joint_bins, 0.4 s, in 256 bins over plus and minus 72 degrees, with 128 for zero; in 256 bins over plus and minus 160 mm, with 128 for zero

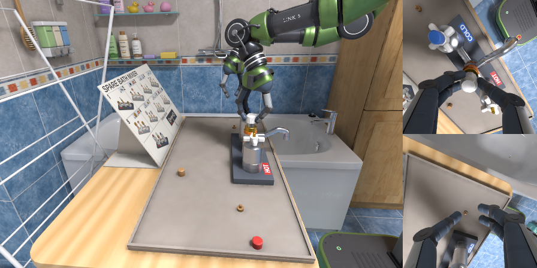R joints 13 24 67 29 -61 132, 660 -309 143, 0 0 -100, -88 -47 0, 29, tips 0 -24 146, 12 23 147, -12 23 146. L joints -25 46 30 -9 -111 -16, 607 -7 154, 6 -6 -100, -76 64 -8, 19, tips 0 19 144, 12 -16 145, -12 -19 146. Torso joints 791. Base. Camera 686 650 406, 11 -90 -43, -99 -11 -3

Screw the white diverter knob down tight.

128 128 128 128 128 128 60 128 128 128 128 128 128 128 128 128 126 121 141 113 128 102 9 128 128 128 128 128 128 128 128 128 128 128 128 128
